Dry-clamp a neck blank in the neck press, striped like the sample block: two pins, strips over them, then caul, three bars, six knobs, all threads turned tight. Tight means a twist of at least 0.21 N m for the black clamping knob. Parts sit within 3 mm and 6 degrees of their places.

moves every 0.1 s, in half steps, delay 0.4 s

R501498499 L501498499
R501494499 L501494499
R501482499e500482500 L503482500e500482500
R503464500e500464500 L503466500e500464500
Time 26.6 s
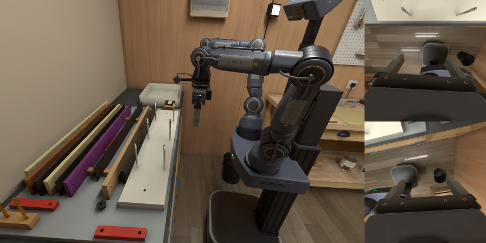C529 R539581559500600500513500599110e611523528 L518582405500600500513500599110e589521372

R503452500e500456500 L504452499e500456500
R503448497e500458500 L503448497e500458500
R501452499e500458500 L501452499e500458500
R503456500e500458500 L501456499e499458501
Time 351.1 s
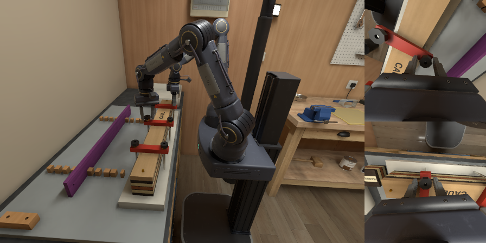C529 R491606499500600500512500401041e550501520 L460606445500600500408500460041e512508402

hold
hold
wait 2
R503498500500506500500 L504500499500506500500
R503498500501544501500 L504500499500546500500
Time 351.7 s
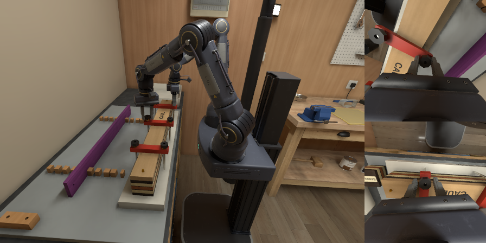C529 R491606499501600500511500401036e551501520 L460605445500600499408500460030e512508402

R501498499501590501500 L504500499501592499500
R501498499500614500500 L504500499501614499500
R501498499500618500500 L504500499500618500500e475512468
R503498500500620500500 L504500499500620500500
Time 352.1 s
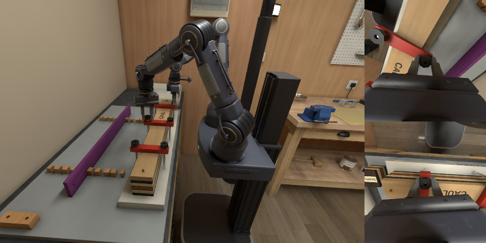C529 R491606499500600500506500400029e551501520 L460605445500600499406499465030e512508401

R503498500500620500500 L504500499499620499500
R503498500500620500500 L504500499499622499500
R503498500500620500500 L504500499499620499500
R503498500501618499500 L504500499499618499500
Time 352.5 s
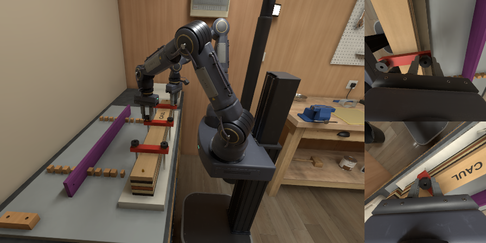C529 R491606499500600500438500422029e551501520 L460605445499600500407499537030e508509396

R503498500501620499500 L504500499499620499500e475522474
R503498500500620500500 L504500499499620499500
R503498500500620500500 L504500499499618499500
R503498500500622500500 L504500499499620499500
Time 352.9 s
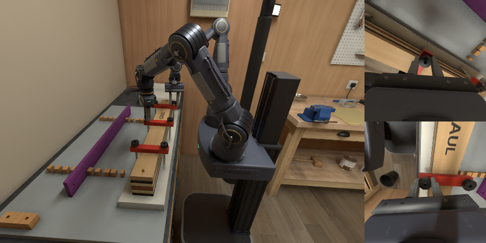C529 R491606499500600500400500500029e551500519 L460606445499600500471499596030e504512390

R503498500500620500500 L504500499499620499500
R503498500500620500500 L504500499500620500500e475526477
R504498499500618500500 L504500499500620500500
R504498499499618499500 L504500499500618500500
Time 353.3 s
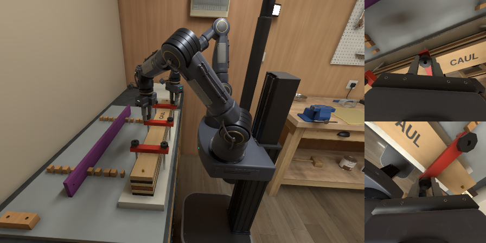C529 R491606499500600500438500578029e551500519 L460606445500600501556500583030e500516385

R504498499499618499500 L504500499500618500500
R504498499500618500500 L504500499499618501500
R504498499500618500500 L503500500499618501500e476532484
R504498499500620500500 L503500500499620499500
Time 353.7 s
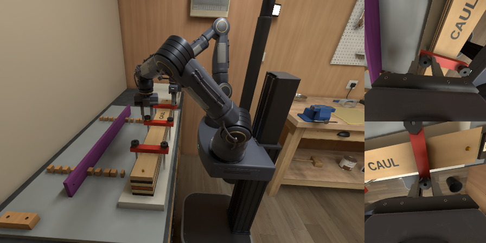C529 R491606499500600500534500594029e551500518 L460606445500600500600500495030e494522379

R504498499500620500500 L503500500499620499500
R503500497500618500500 L503500500500618500500
R503500497500620500500 L501500499500620500500e478534485
R501500499499618501500 L501500499499618499500
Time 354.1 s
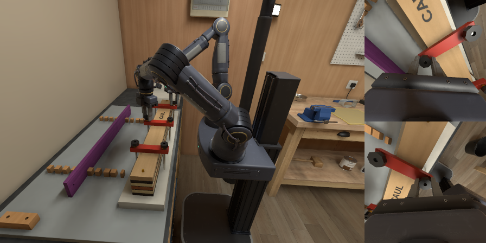C529 R491606499500600500590500543029e551500518 L460606445500600500567500426030e491526377

R501500499500614500512 L503500500500612500511
R501498499500574500500 L503498500500572500500
L503498500500528500500
hold
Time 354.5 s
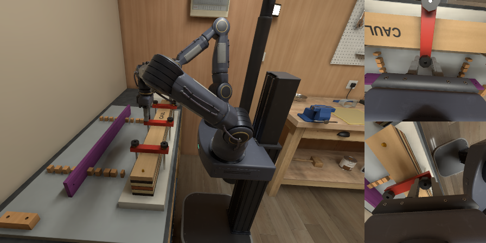C529 R491606499500600500584500446029e551500517 L460606445500600500472500404030e486534373

R501498499500500500500
L501500499
hold
hold
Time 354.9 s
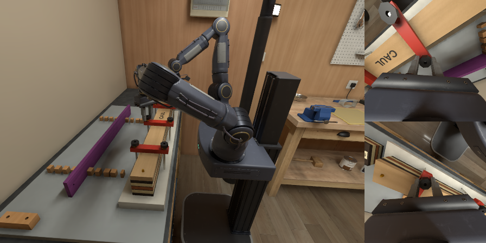C529 R491606499500600500553500415029e551500517 L460606445500600500434500425041e485536372

hold
hold
R503500500500494500500 L501498499500496500500
R503500500500456500500 L501498499500456500500e503496503
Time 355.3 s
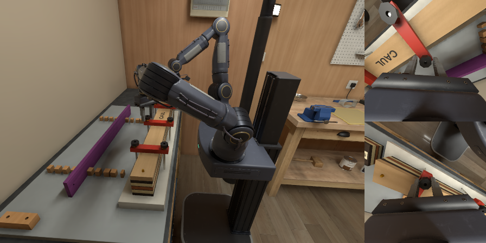C529 R491606499500600500553500415037e550500517 L460606445500600500434500425041e485536372

R503500500500410500500e501500496 L503498500500408500500
R501498499499386501500 L503498500500386500500
R503498497499380501500 L503498500500380500500
R503498500500382500500 L501498499500382500500
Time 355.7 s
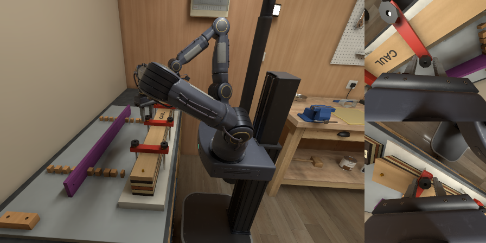C529 R491606499500600500564500423041e550500517 L460606445500600500445500416041e485536372

R503498500500382500500 L501498499499384501500e515474513
R501500499500382500500 L501498499499384501500
R501500499500380500500 L503500500500380500500
R501498499500380500500 L504498499501380501500
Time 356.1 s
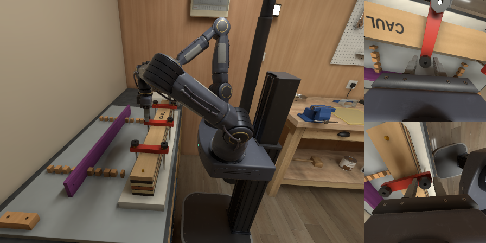C529 R491606499500600500599500490041e551500517 L460606445501600500520500402041e488531374

R503498500500382500500 L504498499501382501500
R503498500500382500500 L501498499500382500500e515482516
R501498499500380500500 L501500499500380500500
R501498499499380501500 L501500499500380500500
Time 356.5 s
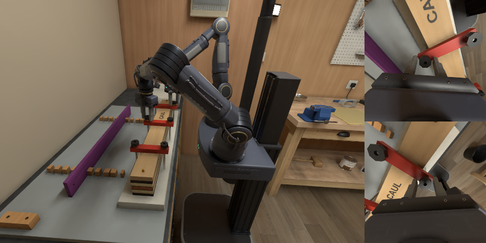C529 R491606499500600500562500579041e551500518 L460606445500600500593500464041e493523379

R503500500500382500500 L503498500500382500500
R503500500500382500500 L503496500501382501500
R501498499500380500500 L501498499501382501500
R501498499500382500500 L501500499500382500500
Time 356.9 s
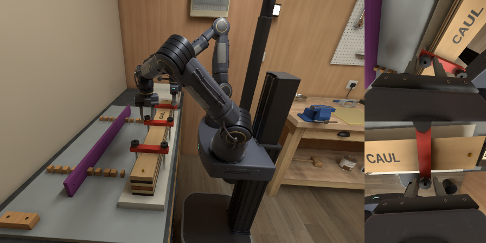C529 R491606499500600500477501597041e551500518 L460606445500600500586500550041e497518383

R501498499500382500500 L503498500500382500500e514488520
R501500499499382501500 L503498500500382500500
R503500500499382501500 L503500497500382500500
R504498499501382501500 L501498499501382501500
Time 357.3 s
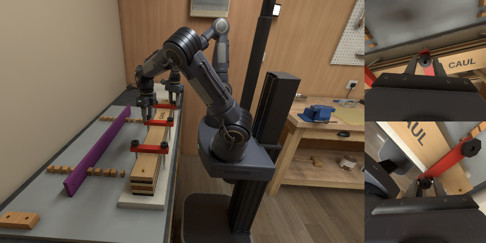C529 R491606499501600500415501552041e551500519 L460606445500600500525500597041e501515387

R503498497501382501500 L503498500501382501500
R501498499500380500500 L503498500500380500500
R501498501500382500500 L501498499500384500500
R501498499500382500500 L501500499500384500500e515492524
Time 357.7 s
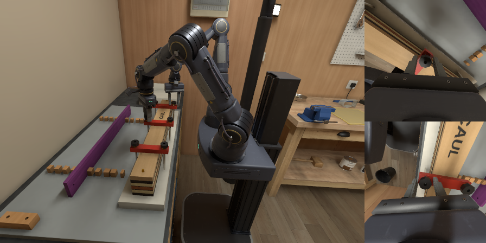C529 R491606499500600500410500457041e551501519 L460606445500600500432500573041e506511393

R501500499500386500500 L503500497500386500500
R501500499500424500500 L503498497499424501500
R501498499500472500500 L501498499499472501500
R503498497
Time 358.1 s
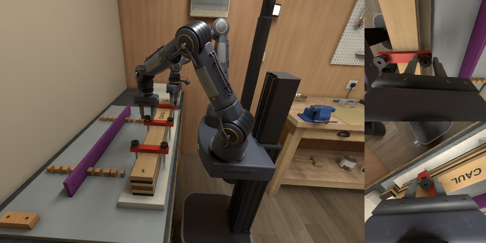C529 R491606499500600500467500406041e551501520 L460606445500600500400500504041e509509398

hold
hold
hold
R503498500499500501460 L503498500501500501460
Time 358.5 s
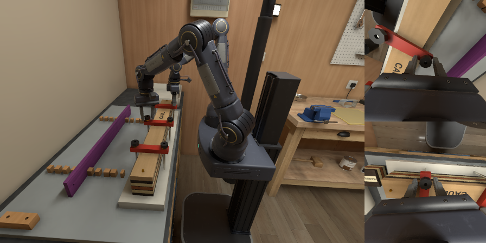C529 R491606499501600500512500401041e550501520 L460606445500600499409500459041e512508402

hold
hold
hold
hold
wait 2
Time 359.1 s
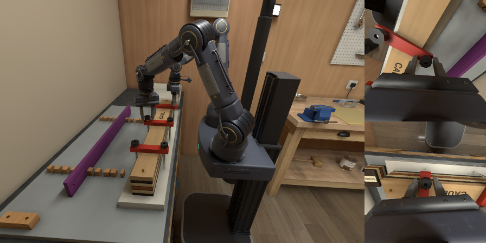C529 R491606499500600500512500401032e551501520 L460606445500600500409499459041e512508401

hold
R501498499501524499500 L504500499500524500500
R501500499501570499500 L504500499499570499500
R501500499501604501500 L504500499499606499500
R500500500501618501500 L504500499501620499500
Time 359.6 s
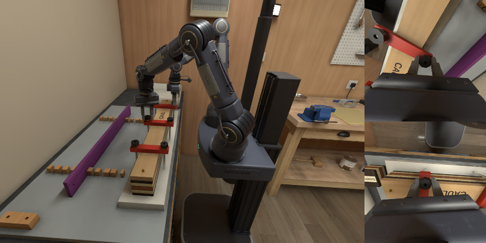C529 R491606499500600500512500401031e551501520 L460606445499600500409499459030e512508401

R500500500500620500500 L503500500501620499500e475514466
R501500501500620500500 L504500499499622499500
R501500501501620499500 L504500499499622499500
R501500501501620499500 L504500499499618499500
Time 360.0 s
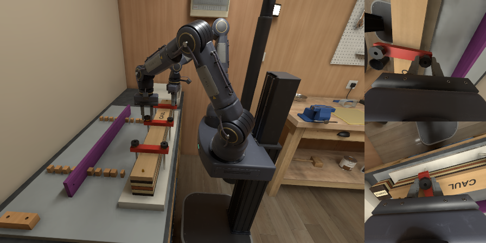C529 R491606499500600500467500406031e551501520 L460606445499600500400499503030e510509399

R501500501500620500500 L504500499499620499500
R503500500500620500500 L504498499499620499500
R503500500501620499500 L504498499499620499500e474522473
R504500501500618500500 L504498499499618499500
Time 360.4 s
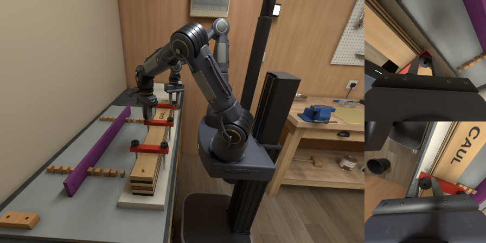C529 R491606499500600500406500467031e551501520 L460606445499600500441499581030e505511392

R504500501500620500500 L504498499499620499500
R504500501499618499500 L504498499500618500500
R504500501499620499500 L504498499500620500500
R504500499499618499500 L504498499497618500500
